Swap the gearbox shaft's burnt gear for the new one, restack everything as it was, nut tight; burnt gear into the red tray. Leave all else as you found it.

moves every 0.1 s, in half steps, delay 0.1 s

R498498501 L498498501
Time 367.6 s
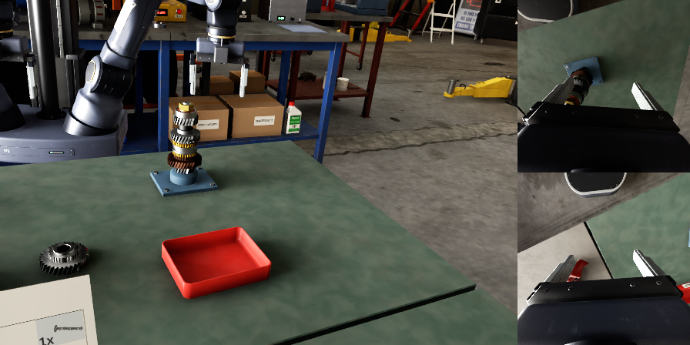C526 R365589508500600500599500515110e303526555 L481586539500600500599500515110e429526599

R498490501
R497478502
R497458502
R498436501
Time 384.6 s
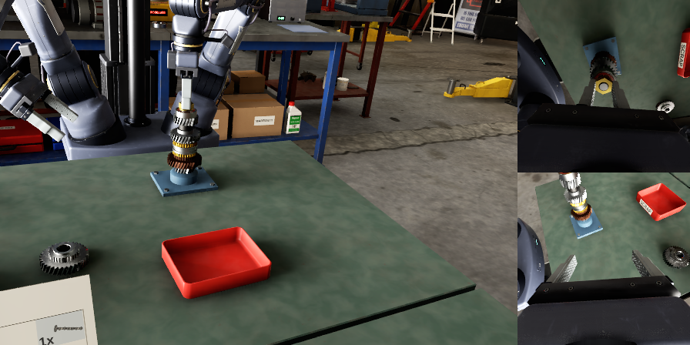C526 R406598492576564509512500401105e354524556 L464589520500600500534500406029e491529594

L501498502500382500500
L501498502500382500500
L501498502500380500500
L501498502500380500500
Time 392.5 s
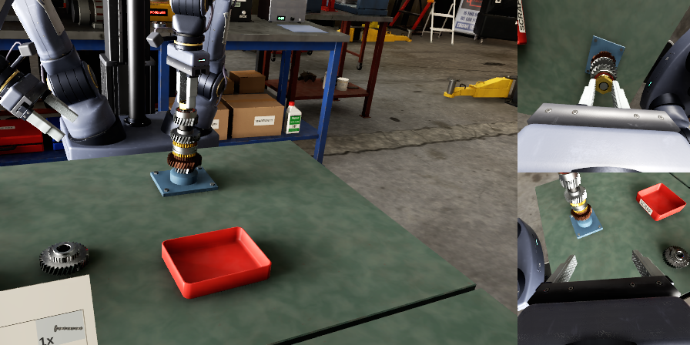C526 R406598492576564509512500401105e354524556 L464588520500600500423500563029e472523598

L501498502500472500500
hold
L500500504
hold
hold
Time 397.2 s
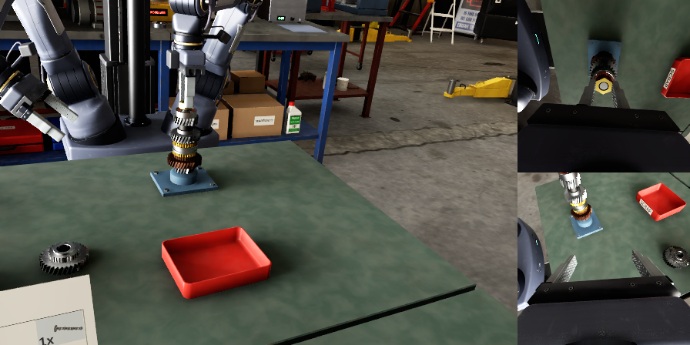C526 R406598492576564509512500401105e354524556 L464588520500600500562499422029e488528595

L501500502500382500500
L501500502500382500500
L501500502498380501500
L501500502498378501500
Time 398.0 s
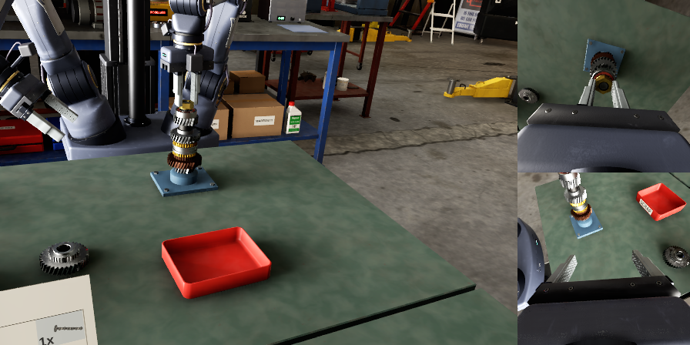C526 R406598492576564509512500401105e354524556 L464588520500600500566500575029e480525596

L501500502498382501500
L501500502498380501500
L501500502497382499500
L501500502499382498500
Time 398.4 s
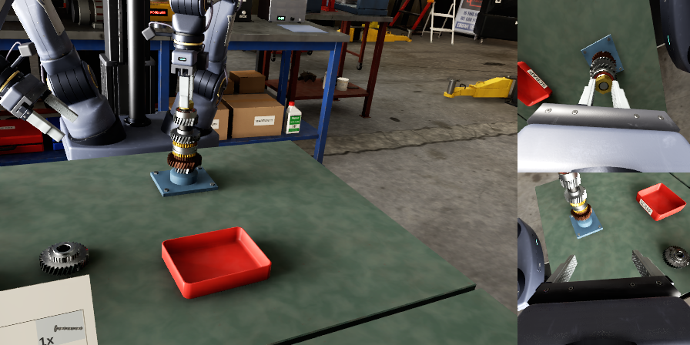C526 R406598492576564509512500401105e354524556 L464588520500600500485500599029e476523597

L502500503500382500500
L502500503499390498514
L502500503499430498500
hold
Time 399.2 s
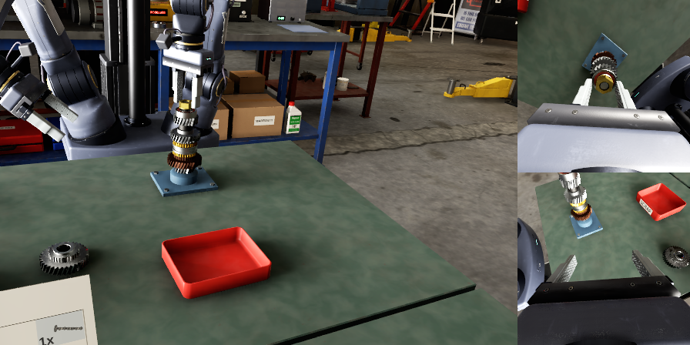C526 R406598492576564509512500401105e354524556 L465588520500600500415500553043e471523598

L499500503500548500500
L499500503500596500500
L502498503498616501500
L502498503498620501500
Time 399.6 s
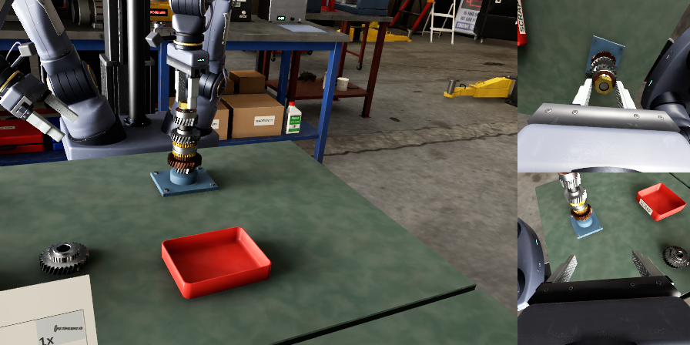C526 R406598492576564509512500401105e354524556 L464588520500600500447500585043e473523597

L502498503500618500500
L499498503500616500500
L499498503500618500500
L502500503500618500500
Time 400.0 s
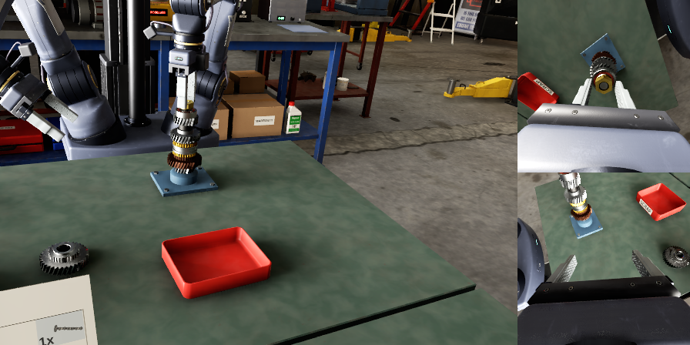C526 R406598492576564509512500401105e354524556 L464588520500600500541500591043e479524597

L501500502500620500500
L499498503500618500500
L499498503500618500500
L501498502500616500500
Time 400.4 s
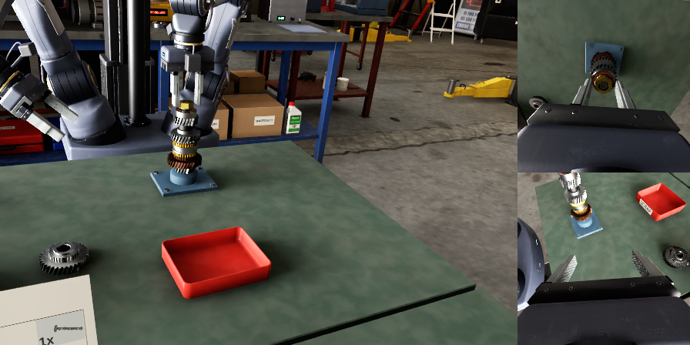C526 R406598492576564509512500401105e354524556 L464588520500600500596500528043e483526596

L501500502500620500500
L501500502500620500500
L500500504500620500500
L499498503500618500500
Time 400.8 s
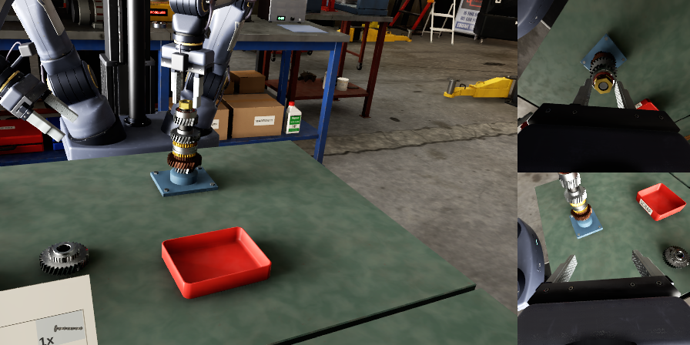C526 R406598492576564509512500401105e354524556 L465588520500600500582500443043e488527595

L499498503500616500500
L501500502500616500500
L502500503500618500500
L501498502500618500500
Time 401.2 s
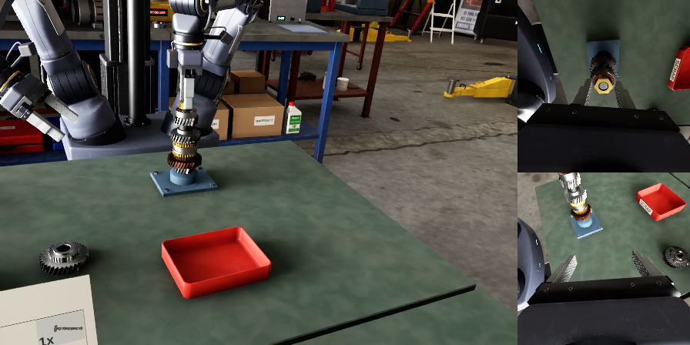C526 R406598492576564509512500401105e354524556 L465588520500600500509500400043e492530593

L499498503498618501500e527516490
L499500503498618501500
L502500503500616500500
L501498502500608500460
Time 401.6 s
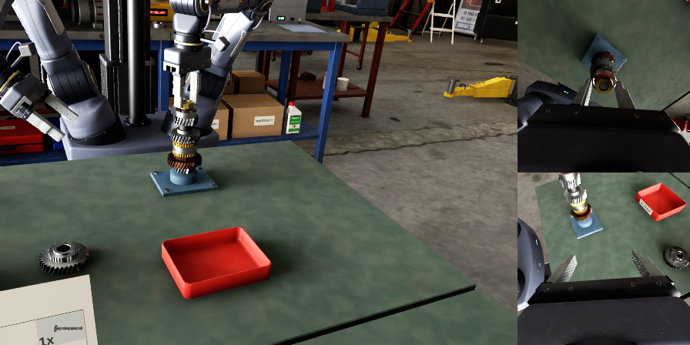C526 R406598492576564509512500401105e354524556 L465588520500600500430500429043e497533591

L499498503500570500460
L499498503500528500460
L499498503
hold
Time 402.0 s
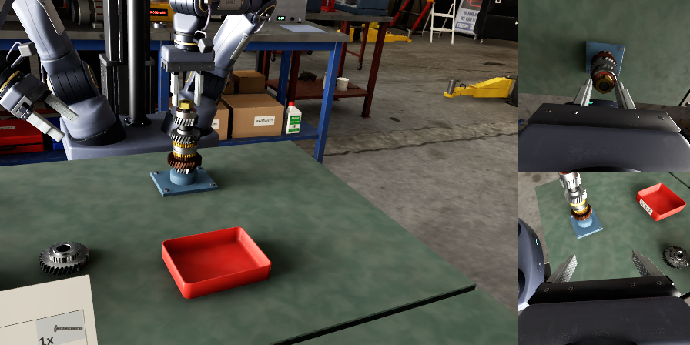C526 R406598492576564509512500401105e354524556 L464588520500600500411500454030e498534590

L502500503499500498470
hold
hold
L501500502500450500500
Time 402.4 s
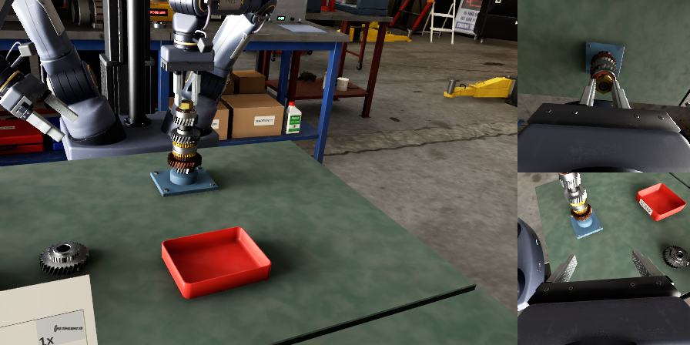C526 R406598492576564509512500401105e354524556 L464588520500600500411500454029e498534591

L501500502500400500500
L501500502500378500500
L501500502500376500500
L501500502500378500500
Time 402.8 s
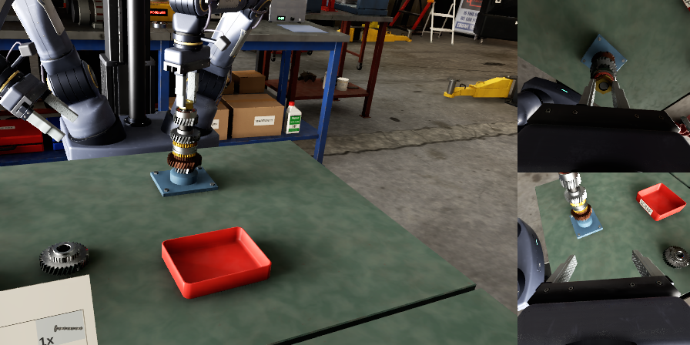C526 R406598492576564509512500401105e354524556 L464588520500600500461500408029e495532592

L501500502500378500500
L501500502500380500500
L501500502500376500500
L501500502500378500500
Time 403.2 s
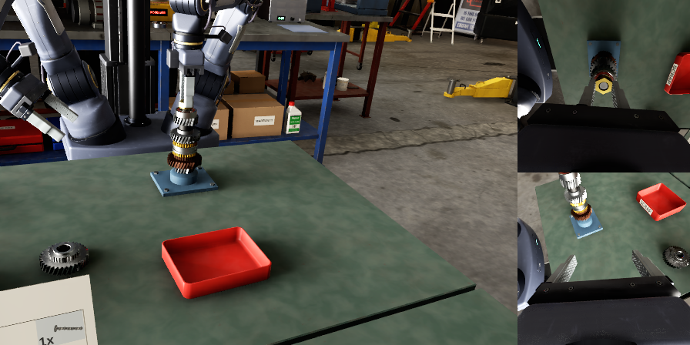C526 R406598492576564509512500401105e354524556 L464588520500600500557500418029e489528594

L501500502500378500500
L501500502500380500500
L501500502500376500500
L501500502500376500500
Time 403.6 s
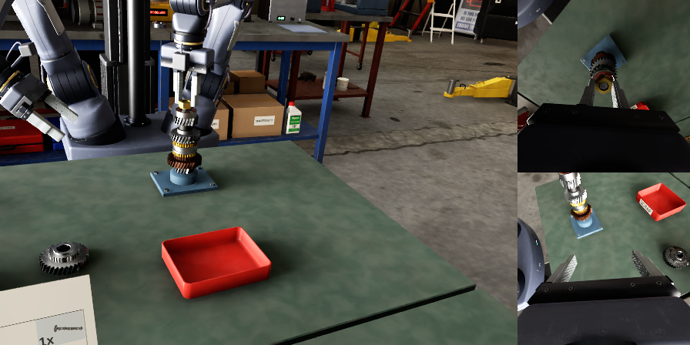C526 R406598492576564509512500401105e354524556 L464588520500600500600500493029e485526596

L501500502500376500500
L501500502500378500500
L501498502500378500500e486496504
L501498502500380500500
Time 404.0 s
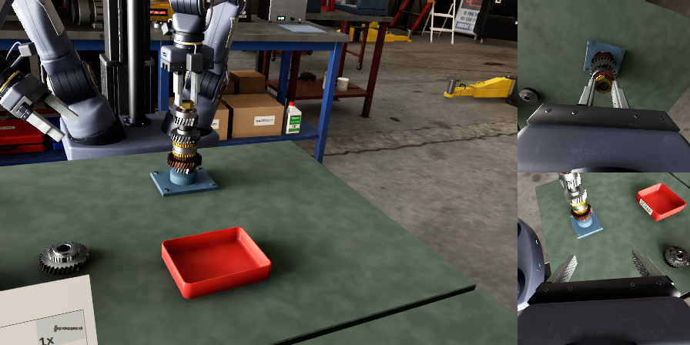C526 R406598492576564509512500401105e354524556 L464587520500600500567500574029e481525596

L501498502500376500500
L501496502500378500500
L501496502500380500500
L501496502499380498500
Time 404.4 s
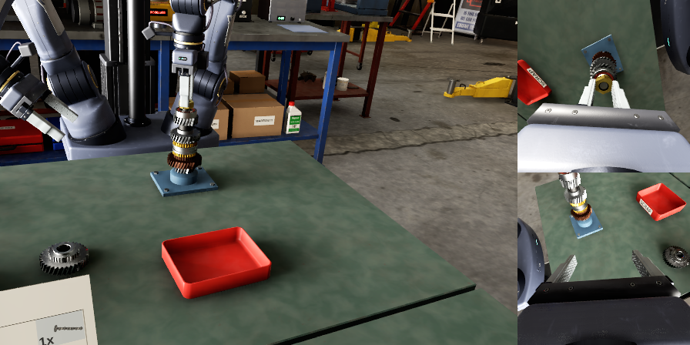C526 R406598492576564509512500401105e354524556 L464587520500600500483500599029e476524597

L501494502499378498500
L502494503500376500500
L502494503500386500500
L502494503499430498500
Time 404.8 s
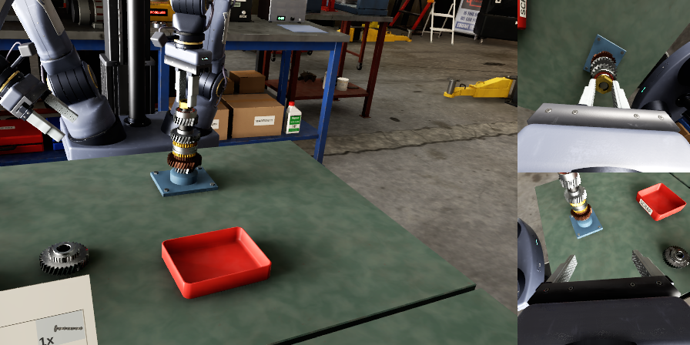C526 R406598492576564509512500401105e354524556 L464587520500600500413500550029e471523598

L501494502500474500500
L499498503500496500500
hold
L499498503
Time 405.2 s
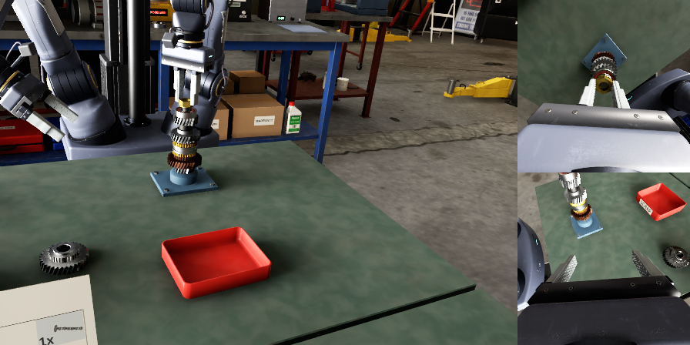C526 R406598492576564509512500401105e354524556 L464587520500600500408500539029e470522598

L501484502
L500468504
L495460522500502500500
L486464545500506500500
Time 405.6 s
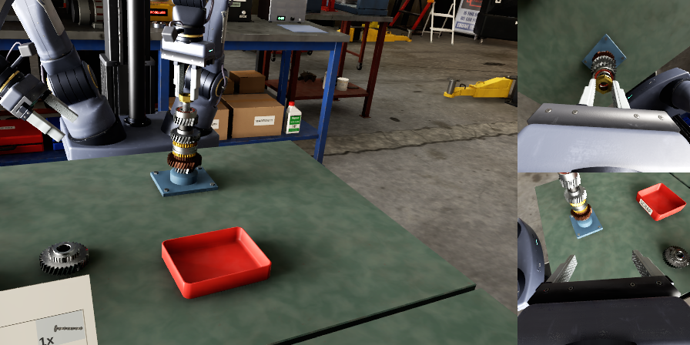C526 R406598492576564509512500401105e354524556 L464583520500600500408500540029e470522598

L474478571500510500500
L466498588500512500500
L464524592500512500500
L470548583500512500500
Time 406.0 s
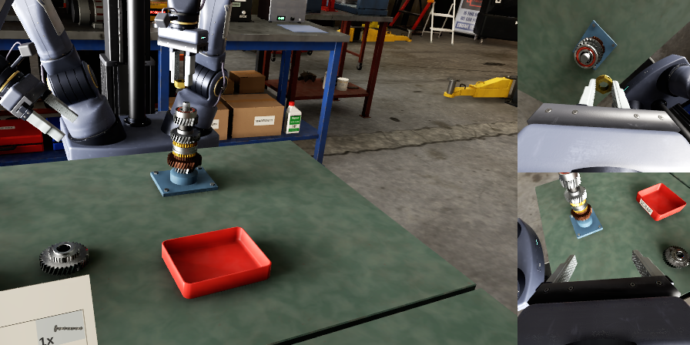C526 R406598492576564509512500401105e354524556 L457581537500600499412501547029e474518615

L477572564501510502500
L484586546501506502500
L491596530
L494600520500502500500
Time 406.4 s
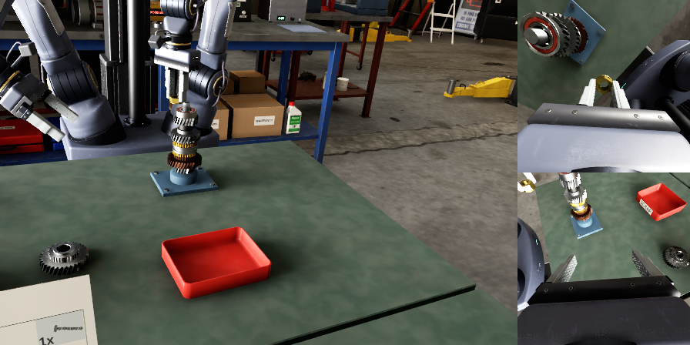C526 R406598492576564509512500401105e354524556 L454596547500600500414500552029e476518620

L498602511
L499602506
L499600503
L499600503
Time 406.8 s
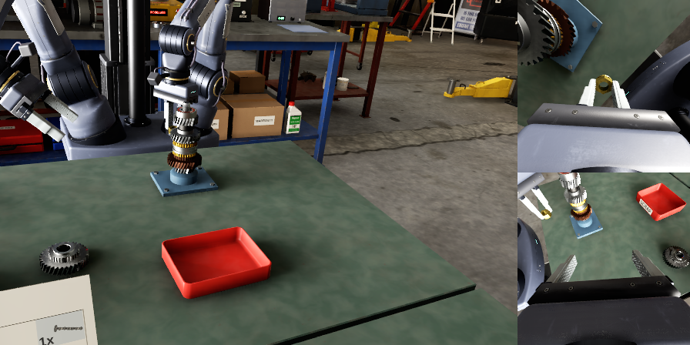C526 R406598492576564509512500401105e354524556 L453621549500600500415500552029e472519611

L501582502e466512451
L501560502e462510463
L501538502e470506476
L501524502e480506484
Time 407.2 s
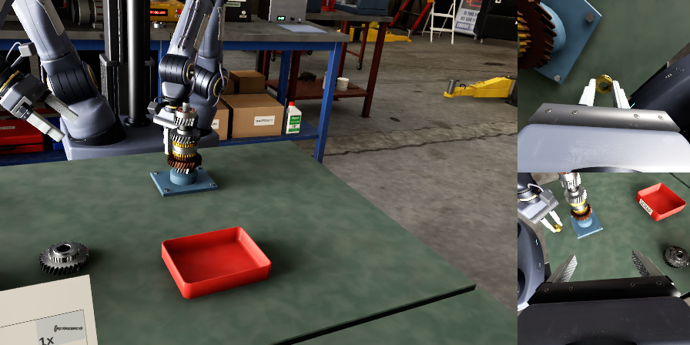C526 R406598492576564509512500401105e354524556 L453636549500600500415500552029e465521602

L501510502e490502492
Le496500498
hold
hold
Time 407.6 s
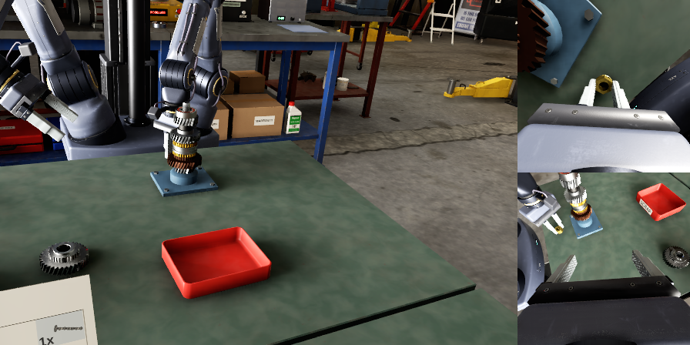C526 R406598492576564509512500401105e354524556 L453637549500600500415500552029e463521601

L499500503500500500522
hold
hold
hold
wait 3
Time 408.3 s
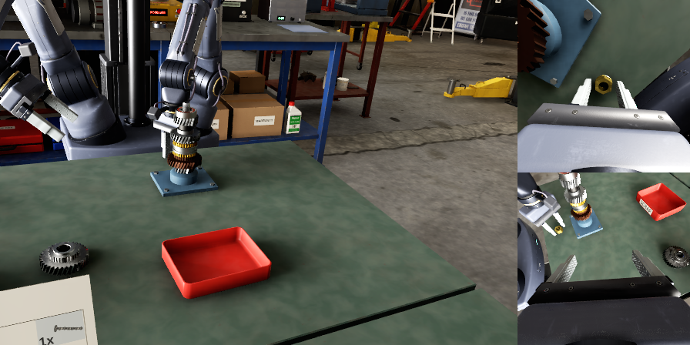C526 R406598492576564509512500401105e354524556 L453637549500600500415500552051e463521601

hold
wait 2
L501480502500500500520
L501458502
L501428502
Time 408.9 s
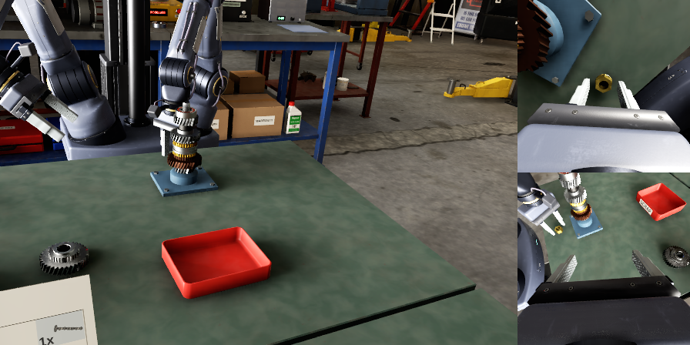C526 R406598492576564509512500401105e354524556 L453633549500600500415500552058e464520604

L501408502
L503396498
L504392495
L503390491
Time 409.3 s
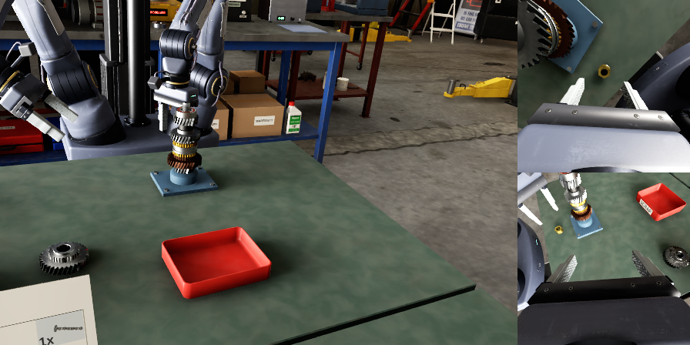C526 R406598492576564509512500401105e354524556 L454612548500600500415500552071e470517616

L506394487
L509398480
L512400471
L519412455
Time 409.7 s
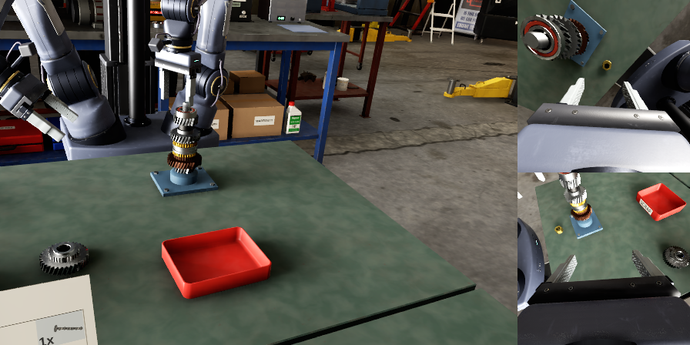C526 R406598492576564509512500401105e354524556 L455590544500600500415500552071e472517619

L525428439
L530458421
L534488412
L530518424
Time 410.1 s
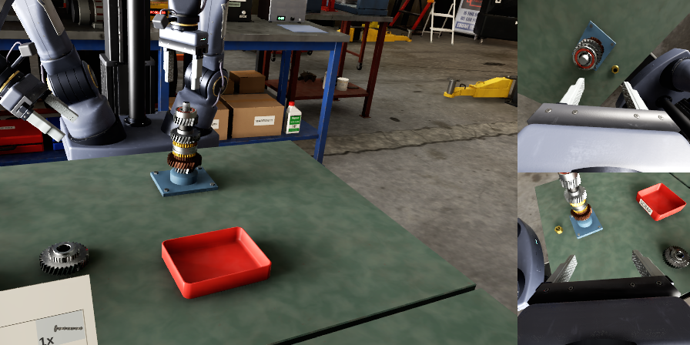C526 R406598492576564509512500401105e354524556 L461580528500600500415500552071e468520606

L524536442
L512548471
L505552490
L501544502
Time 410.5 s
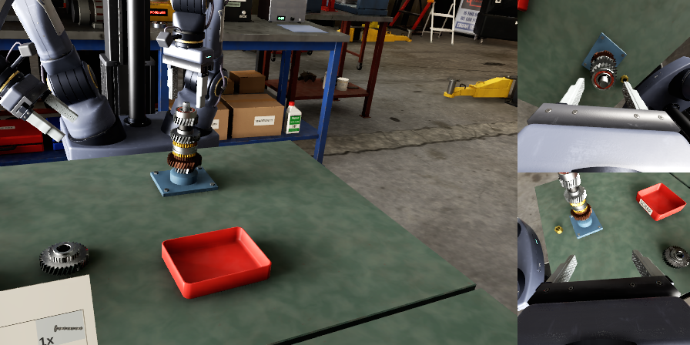C526 R406598492576564509512500401105e354524556 L464589520500600501415500552071e466522598

L500530504
L499514503
L501504502
hold
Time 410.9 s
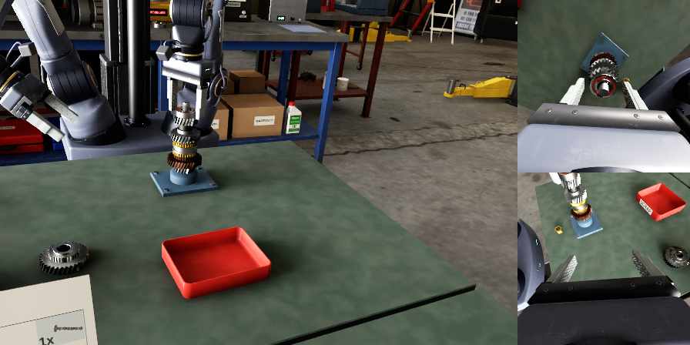C526 R406598492576564509512500401105e354524556 L464594520500600500415500552071e466523597

L502498503500500500460
L501498502500500500460
L499498503499500498460
L499498503500500500460
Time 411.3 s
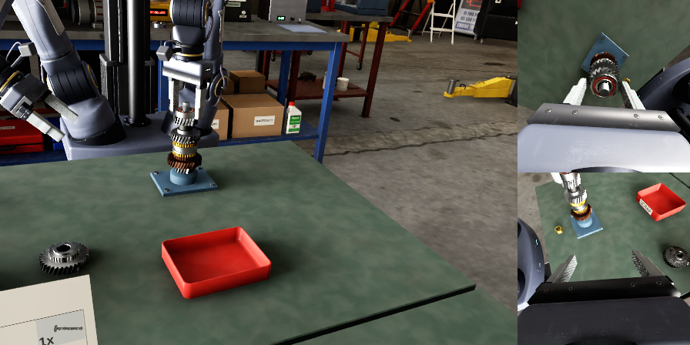C526 R406598492576564509512500401105e354524556 L464594520500600500415500552050e466523597

L500498504498500501460
L502498503498500501490
L502498503500500500490
L502498503500500500490
hold
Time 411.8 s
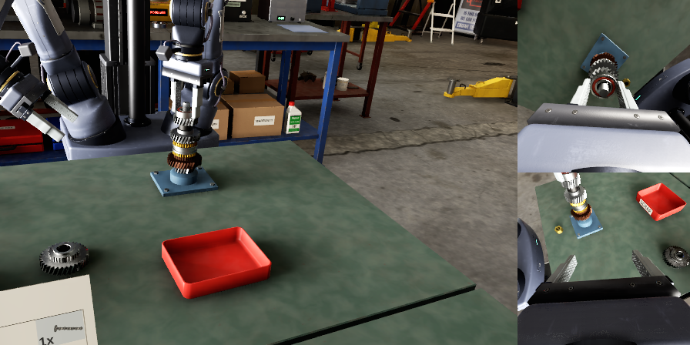C526 R406598492576564509512500401105e354524556 L464594520500600500415500552048e466523598

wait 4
L501490502
L501482502
L501472502
L501460502
L501452502
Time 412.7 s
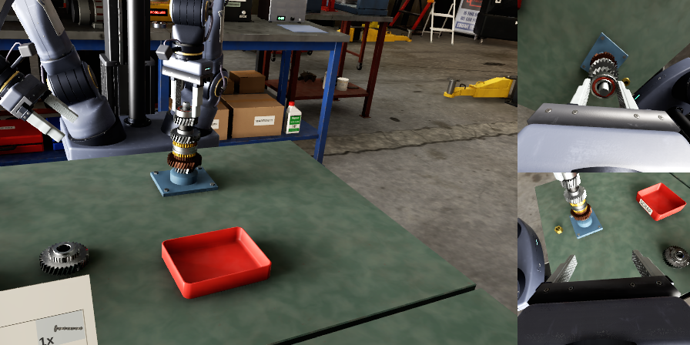C526 R406598492576564509512500401105e354524556 L464592520500600500415500552048e466523598

L501434502
L500444504
hold
hold
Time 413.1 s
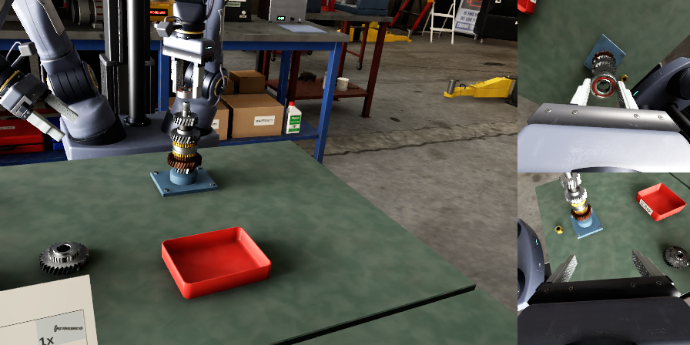C526 R406598492576564509512500401105e354524556 L464581520500600499415500552048e467522599

L499500503
hold
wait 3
L513488499
L529476493
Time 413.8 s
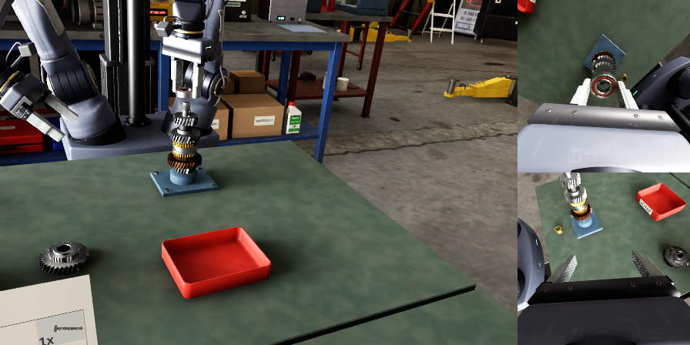C526 R406598492576564509512500401105e354524556 L464581520500600500415500552048e467522598

L556478480
L580488470
L596500465
L601510464
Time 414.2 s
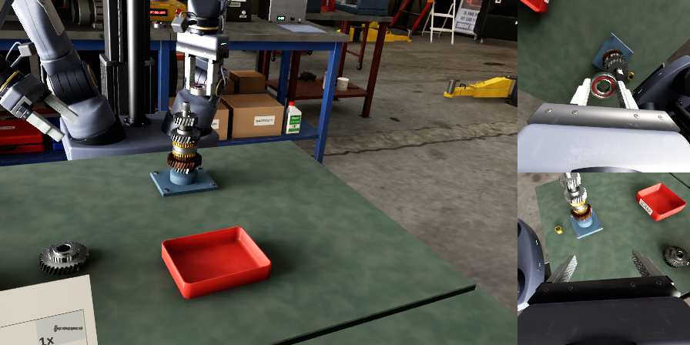C526 R406598492576564509512500401105e354524556 L478578514500600500415500552048e471526591

L594530466
L583550470
L566572477
L549586483
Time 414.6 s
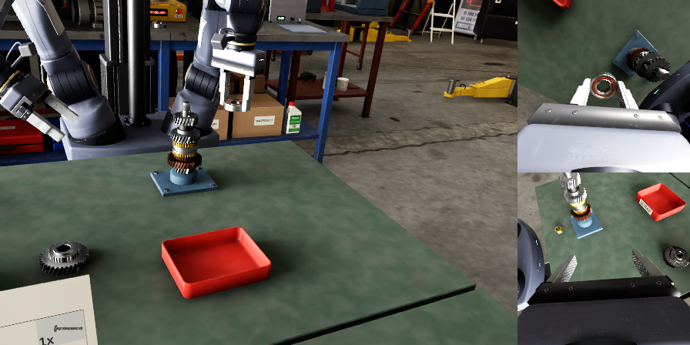C526 R406598492576564509512500401105e354524556 L497587507500600500415500552048e478532582

L532596491
L520602494
L509604499
L503604501
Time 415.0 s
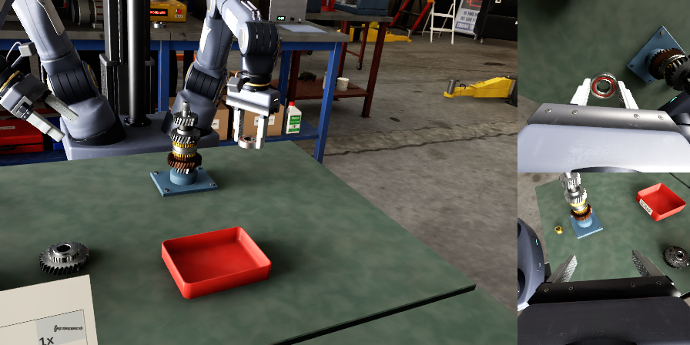C526 R406598492576564509512500401105e354524556 L503608504500600500415500552048e480536578

L499604503
L499600503
L501582502
L499562503
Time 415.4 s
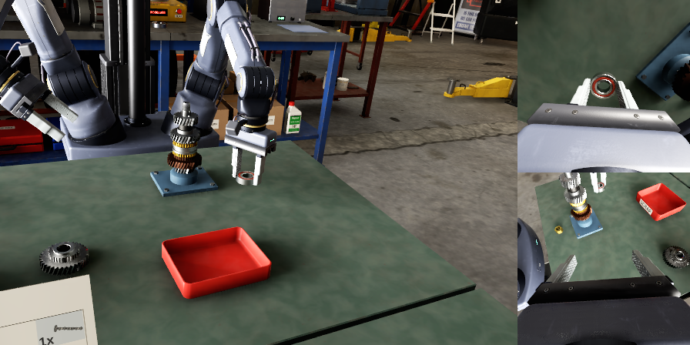C526 R406598492576564509512500401105e354524556 L504630504500600500415500552048e481541572

L499540503
L501522502
L501510502
hold
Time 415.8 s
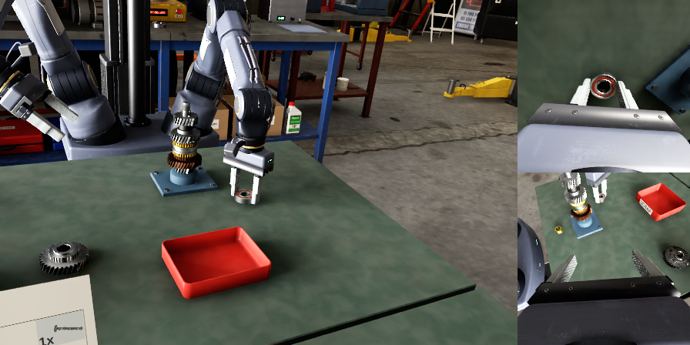C526 R406598492576564509512500401105e354524556 L504638504500600500415500552048e481543570

hold
L499500503500500500522
hold
hold
hold
